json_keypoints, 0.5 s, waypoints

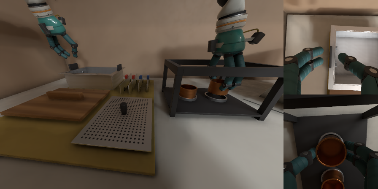R 440 -330 77, -4 -17 -98, -97 25 0, 48, tips 0 -33 145, 12 32 146, -12 32 146. L 747 233 154, 41 -12 -91, -30 -96 0, 28, tips 0 23 145, 12 -22 146, -12 -22 146. Base. Camera 191 -17 176, 89 -17 -43, -19 -98 0
{"right": {"points": [444.9, -308.9, 194.6, 472.4, -338.1, 76.6, 406.9, -321.4, 76.6], "thumb": [0.0, -32.9, 145.1], "index": [11.5, 31.9, 146.2], "middle": [-11.5, 31.7, 146.3]}, "left": {"points": [698.1, 248.0, 263.0, 739.9, 210.6, 154.3, 754.0, 256.3, 154.5], "thumb": [0.0, 23.1, 145.4], "index": [11.5, -21.9, 146.3], "middle": [-11.5, -21.9, 146.3]}, "base": [0.0, 0.0, 0.000]}

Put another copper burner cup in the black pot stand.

{"right": {"points": [446.7, -311.8, 181.7, 465.8, -337.3, 63.0, 414.6, -324.2, 63.7], "thumb": [0.0, -16.7, 141.4], "index": [11.5, 19.5, 143.6], "middle": [-11.5, 18.8, 143.6]}, "left": {"points": [698.0, 248.2, 263.0, 739.7, 210.5, 154.3, 754.0, 256.7, 154.5], "thumb": [0.0, 23.5, 145.7], "index": [11.5, -22.2, 146.4], "middle": [-11.5, -22.2, 146.4]}}
